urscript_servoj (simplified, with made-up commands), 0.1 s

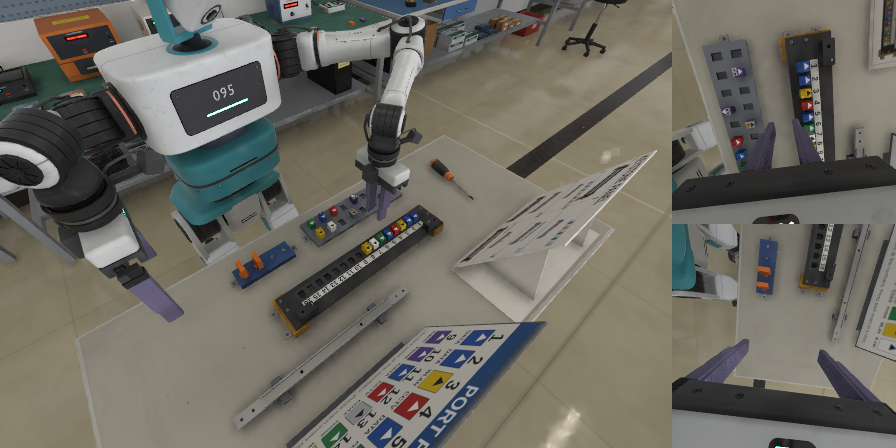R joints 120 67 -98 118 -70 102 -31, 365 -298 248, 0 0 -100, 99 -12 0, 128. L joints 100 44 -105 109 -86 80 -33, 435 187 100, 1 -1 -100, 99 -12 1, 32. Torso joints 345. Base. Camera 750 -260 679, -47 45 -76, 70 71 -1
right: servoj([2.1020, 1.1642, -1.7138, 2.0590, -1.2200, 1.7774, -0.5336])
right: rq_move(0)
left: servoj([1.7517, 0.7716, -1.8322, 1.8994, -1.4941, 1.3950, -0.5825])
left: rq_move(191)
set_torso([0.345])
set_base([0.000, 0.000, 0.0000])

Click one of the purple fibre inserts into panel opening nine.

right: servoj([2.1015, 1.1641, -1.7143, 2.0608, -1.2217, 1.7768, -0.5323])
left: servoj([1.7755, 0.9486, -1.8575, 2.0141, -1.5139, 1.4109, -0.6429])
set_base([0.000, 0.000, -0.0003])
